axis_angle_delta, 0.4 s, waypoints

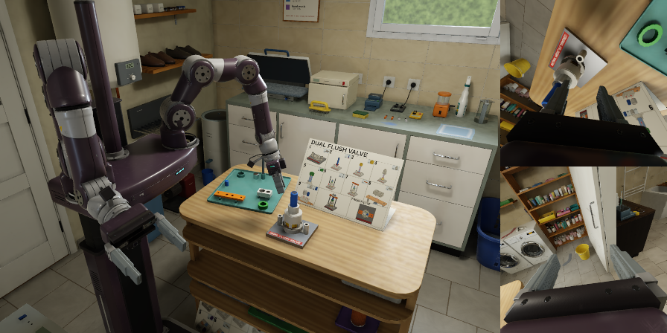R 448 -332 1277, 94 -16 -31, -20 -98 -10, 94. L 335 446 1002, 35 -4 -93, -39 90 -19, 52. Base. Camera 874 -706 1746, -45 77 -45, 86 50 -1

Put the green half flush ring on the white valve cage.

right position: 0.0 0.0 0.0
left position: -2.3 1.3 -1.9; rotation: -0.33 -0.13 0.93 40.7
base: 0.0 0.0 0.0
